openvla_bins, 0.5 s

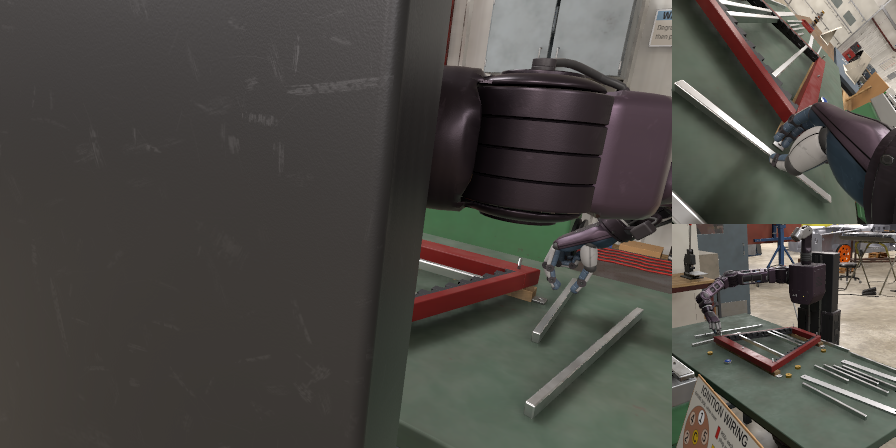R 392 103 791, -7 96 27, -80 -22 56, 16, tips 12 25 104, 20 53 105, 5 54 106, -8 34 56, -18 33 50. Base. Camera 335, 7 -96 -27

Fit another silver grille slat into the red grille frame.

126 140 131 128 128 128 57 128 127 128 128 130 128 128 129 128 128 128 128 128 128 128 128 128 128
